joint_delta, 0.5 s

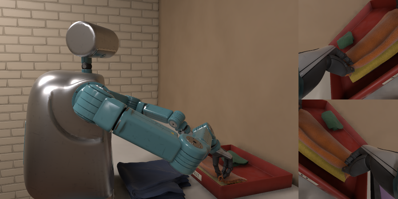R joints 65 21 -71 81 29 -71 60, 600 -101 55, 0 0 -100, 100 -1 0, 1, tips 17 37 124, 22 54 125, 5 53 125. L joints 74 27 -85 82 38 -63 65, 603 126 54, 0 0 -100, -100 1 0, 1, tips 16 -38 125, 24 -55 126, 3 -53 125. Torso joints 325. Base. Camera -23 -958 520, 32 94 -14, 95 -33 1

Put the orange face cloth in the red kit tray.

R487502496505488505509499t502530486i498481491m500491496 L487501496508478497518499t503470485i496520490m501509496 B500500500
